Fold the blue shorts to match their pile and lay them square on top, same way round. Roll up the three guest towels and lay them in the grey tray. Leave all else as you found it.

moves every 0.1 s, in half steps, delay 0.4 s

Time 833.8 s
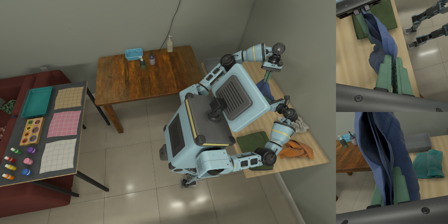C557 R666754447466528590593500536007e641767341 L661729458485587454405500530005e601716495

R502484485489504496500 L502490496497490500500
R502484485489504496500 L502490496497490500500
R501486483489504496500 L500492494497492500500
R501484483489506496500 L502492493497492500500
R501484483489506496500 L502490493499490501500
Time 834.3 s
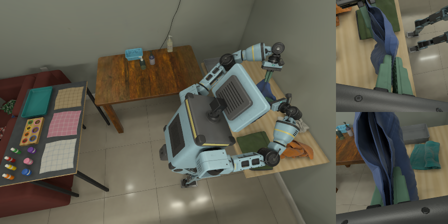C557 R666750443468538587594500534007e642761338 L661727457489587451402500522005e600716496

R501482483489506496500 L502490493499490501500
R502484485489506496500 L502492493497492500500
R501484486489504496500 L503492495497492500500
R500482484489504496500 L503490495496490501500
R501482483489506496500 L502490493497490500500
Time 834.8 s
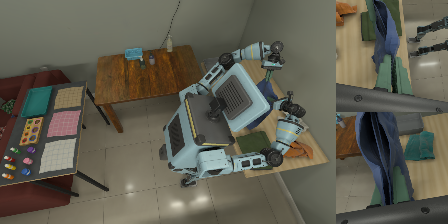C557 R667746438474549583596500530007e642754335 L661725455493586449401500513005e599715497

R500484484489506496500 L500492494497490500500
R500484484489506496500 L500492494497490500500
R499484487489506499500 L502492493497490500500
R499484487489506499500 L502494493500492500500
R498486486490504498500 L503494495500492500500
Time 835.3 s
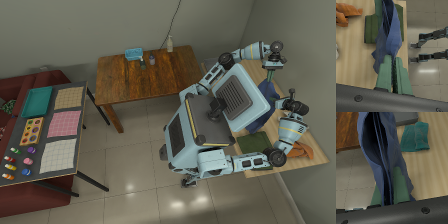C557 R667742434480558579597500525007e642747333 L662722454498584446400500505005e598714497

R498486486490504498500 L502494496497492500500
R498486489490504498500 L500494494497492500500
R498486491490504498500 L500494494499492499500
R499488490493504498500 L502494496500492500500
R498488489493504498500 L502496496499494501500
